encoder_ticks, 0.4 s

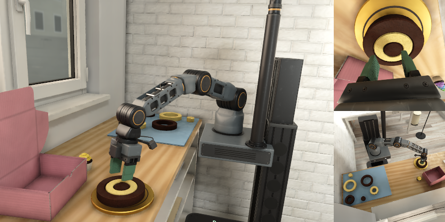R joints -61 66 45 0 59 2, 385 578 81, 10 16 -98, -86 51 0, 54. Torso joints 491. Base. Camera 85 1306 475, 21 -95 -23, -97 -23 5
1357,2797,2557,2043,2716,2067,54,491,0,0,2048

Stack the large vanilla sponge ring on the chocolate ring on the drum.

1411,2588,2930,2029,2560,2139,67,491,0,0,2048
